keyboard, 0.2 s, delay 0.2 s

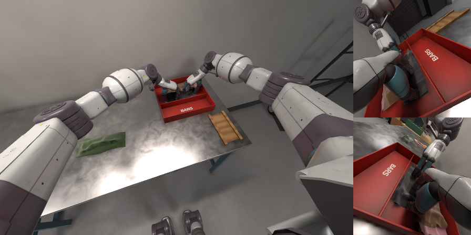R 112 646 692, -4 100 -2, -96 -4 -27, 28, tips 22 35 152, 30 81 155, 6 87 154. L -37 644 630, 4 100 1, -96 4 -27, 55, tips 22 -19 153, 30 -95 155, 6 -94 155. Base. Head -14 54. Camera 673, 0 81 58, 100 0 0

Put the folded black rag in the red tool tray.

R> a1 r5 L> d1 r5 x4
